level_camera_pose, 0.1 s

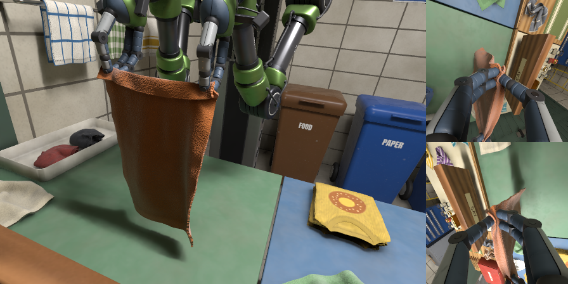R -186 83 484, -18 93 -33, 44 37 82, 4, tips 0 -13 146, 12 8 147, -12 9 147. L -4 85 415, -10 93 -37, -23 -38 -90, 0, tips 0 11 146, 12 -5 147, -12 -8 146. Base. Camera 1273, 4 43 90, 100 -8 0
R453521371482593467544537582004t500500500i500500500m500500500 L499521354490593463477462410000t500500500i500500500m500500500 B500500500

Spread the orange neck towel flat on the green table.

R453521371482593467544537582000t500513494i500491496m500489496 L499522354491593464477462410000t500489495i500509496m500508497
